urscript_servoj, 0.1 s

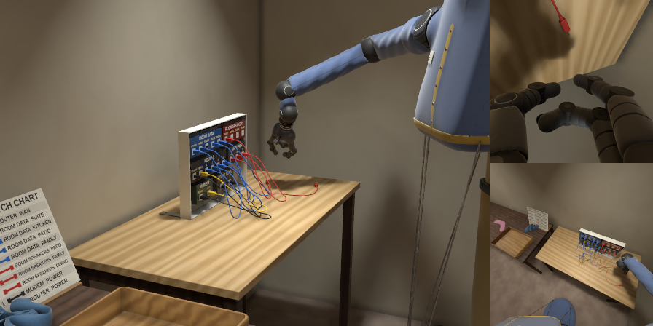R joints 34 81 -58 97 -72 -50 141, 544 -876 973, 7 -64 -77, 78 -44 44, 0, tips 0 -29 170, 15 12 178, -15 -25 119. Torso joints 920. Base. Camera 826 1847 1573, -4 -97 -23, -100 4 0
servoj([0.5923, 1.4213, -1.0187, 1.6956, -1.2572, -0.8724, 2.4644])
rq_move(255)
set_thumb([0.000, -0.029, 0.170])
set_index([0.015, 0.012, 0.178])
set_middle([-0.015, -0.025, 0.119])
set_torso([0.920])
set_base([0.000, 0.000, 0.0000])

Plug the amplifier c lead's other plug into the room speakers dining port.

servoj([0.5869, 1.4158, -1.0227, 1.6837, -1.2126, -0.8751, 2.4106])
set_thumb([0.000, -0.028, 0.170])
set_base([0.000, 0.000, 0.0001])
